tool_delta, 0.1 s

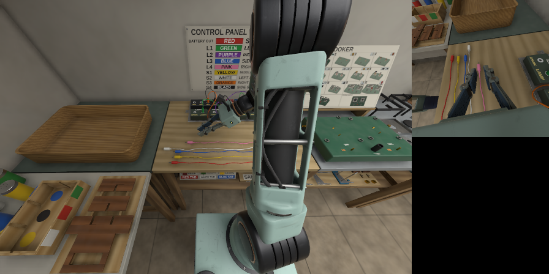R -17 476 448, -76 65 -1, -10 -10 99, 21. Base. Camera 564, 0 76 65, 100 0 0

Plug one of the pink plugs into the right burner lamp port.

R482490518499508512500
